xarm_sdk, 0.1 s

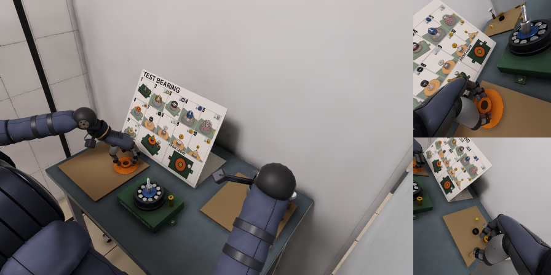R 479 -412 1012, 0 0 -100, 94 35 0, 13, tips 15 27 124, 15 66 126, 7 44 74, -10 40 66, -21 39 59. L 527 85 857, 0 0 -100, -71 71 0, 32, tips 15 -23 124, 24 -70 126, 7 -69 125, -10 -40 65, -21 -39 59. Base. Camera 20 -510 1568, 70 37 -62, 51 -86 6
right.set_servo_cartesian([478.9, -412.0, 1012.0, 179.9, 0.0, 110.5])
right.set_gripper_position(115)
right.move_thumb(15.3, 27.1, 124.4)
right.move_index(15.0, 66.3, 125.7)
right.move_middle(6.7, 43.8, 73.8)
right.move_ring(-10.2, 39.8, 65.9)
right.move_little(-21.3, 39.2, 59.4)
left.set_servo_cartesian([527.2, 85.3, 856.6, 180.0, -0.1, -134.9])
left.set_gripper_position(283)
left.move_thumb(14.9, -22.6, 124.3)
left.move_index(23.9, -69.8, 125.5)
left.move_middle(6.5, -69.4, 125.2)
left.move_ring(-9.7, -40.3, 65.3)
left.move_little(-21.4, -38.9, 59.0)
base.move(0.0, 0.0, 0.0)

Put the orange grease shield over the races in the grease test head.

right.set_servo_cartesian([479.2, -412.0, 1012.0, 179.9, 0.0, 110.5])
right.move_thumb(15.5, 27.1, 124.4)
right.move_index(14.9, 66.5, 125.7)
right.move_middle(6.6, 43.0, 73.3)
right.move_ring(-10.3, 40.2, 65.2)
right.move_little(-21.0, 39.1, 59.4)
left.set_servo_cartesian([527.3, 85.2, 857.5, 180.0, -0.1, -134.9])
left.set_gripper_position(144)
left.move_thumb(16.0, -37.8, 120.8)
left.move_index(23.1, -61.4, 123.7)
left.move_middle(5.5, -63.7, 122.6)
left.move_ring(-9.7, -40.3, 62.7)
left.move_little(-20.4, -39.9, 56.0)
base.move(0.1, 0.0, 0.0)
